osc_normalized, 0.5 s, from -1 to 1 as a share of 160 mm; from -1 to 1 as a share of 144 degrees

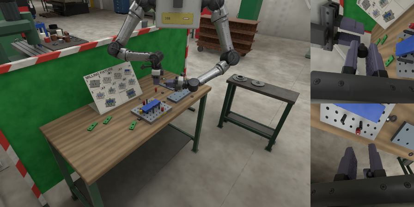R 320 -106 1131, 0 0 -100, -100 0 0, 24. L 313 -29 1122, -3 -100 -1, -10 2 -99, 18. Base. Camera 1450 66 1739, -81 -13 -57, -16 99 -1

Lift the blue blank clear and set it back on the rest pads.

[-0.031, -0.043, -0.140, 0.000, 0.000, 0.096, -0.33, -0.170, 0.086, -0.105, 0.046, -0.129, -0.128, 1.00, 0.000, 0.000, 0.000]
